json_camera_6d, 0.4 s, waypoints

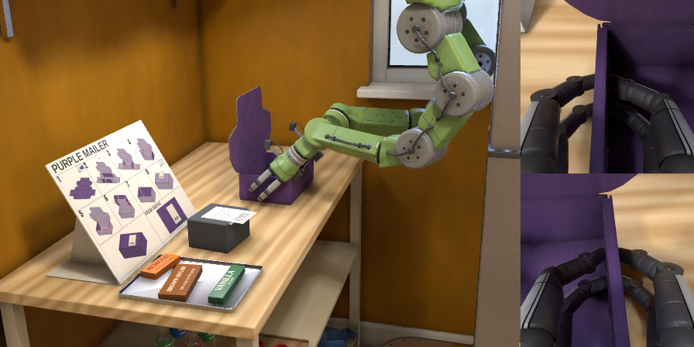R 74 -15 2072, -63 59 51, 40 -32 86, 4, tips 19 -6 145, 18 14 144, -18 14 144, -18 -7 142. L -5 52 1875, -65 63 42, 34 -26 90, 4, tips 19 6 144, 18 -15 144, -18 -13 144, -18 8 142. Base. Camera 656, -4 -95 -31
{"right": {"position": [0.074, -0.015, 2.072], "rotation": [-0.667, -0.744, 0.031, 0.399, -0.322, 0.859], "gripper": 0.004, "thumb": [0.019, -0.006, 0.145], "index": [0.018, 0.014, 0.144], "middle": [-0.018, 0.014, 0.144], "ring": [-0.018, -0.007, 0.142]}, "left": {"position": [-0.005, 0.052, 1.875], "rotation": [-0.676, -0.736, 0.042, 0.338, -0.259, 0.905], "gripper": 0.004, "thumb": [0.019, 0.006, 0.144], "index": [0.018, -0.015, 0.144], "middle": [-0.018, -0.013, 0.144], "ring": [-0.018, 0.008, 0.142]}, "base": [0.000, 0.000, 0.000]}

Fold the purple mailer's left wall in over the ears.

{"right": {"position": [0.071, -0.014, 2.065], "rotation": [-0.666, -0.745, 0.032, 0.405, -0.325, 0.855], "gripper": 0.000, "thumb": [0.019, 0.007, 0.137], "index": [0.018, 0.002, 0.139], "middle": [-0.018, 0.000, 0.138], "ring": [-0.018, -0.005, 0.141]}, "left": {"position": [-0.007, 0.056, 1.867], "rotation": [-0.676, -0.737, 0.033, 0.340, -0.271, 0.900], "gripper": 0.000, "thumb": [0.019, -0.006, 0.138], "index": [0.018, -0.001, 0.138], "middle": [-0.018, 0.000, 0.138], "ring": [-0.018, 0.002, 0.139]}, "base": [0.002, 0.090, -0.021]}
